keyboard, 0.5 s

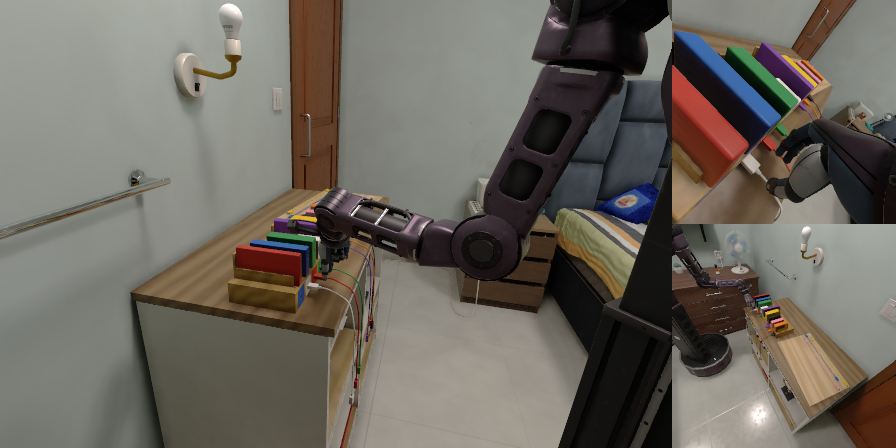R -13 367 698, -9 100 0, 9 1 100, 27, tips 12 20 104, 20 59 105, 5 59 105, -8 34 53, -18 34 48. Base. Camera 1214, 1 34 94, 100 -3 0

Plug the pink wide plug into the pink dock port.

> d41 r32 w2 q19 j4 x1 ring 0 0 1 little 0 0 1
